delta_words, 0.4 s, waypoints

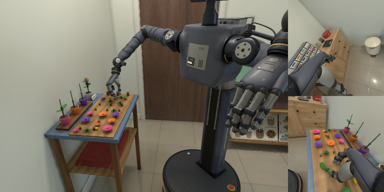R -207 503 1120, 31 92 -24, -76 9 -64, 23, tips 14 28 124, 24 66 125, 7 66 125, -10 40 66, -21 39 60. L 224 228 357, 0 100 0, 85 0 53, 96, tips 15 12 123, 21 -106 124, 4 -106 125, -13 -107 122, -28 -104 102. Base. Camera 588, -2 43 90, 100 5 0

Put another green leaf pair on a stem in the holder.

R right 16 down 52 near 13 ccw 1t500500500r500500500l501500500 L right 0
